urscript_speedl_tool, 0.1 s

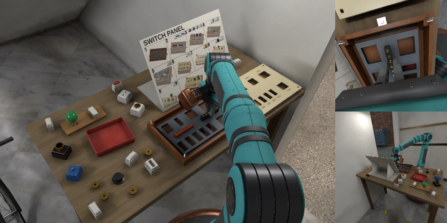R 181 822 790, 0 100 0, 63 0 -78, 13. Base. Camera 1710, 1 72 69, 100 -2 0

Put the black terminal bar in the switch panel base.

speedl(in_tool([-0.001, 0.000, 0.020, 0.00, 0.00, 0.00]), a=5)
rq_move(239)
set_base([0.000, 0.000, 0.00])
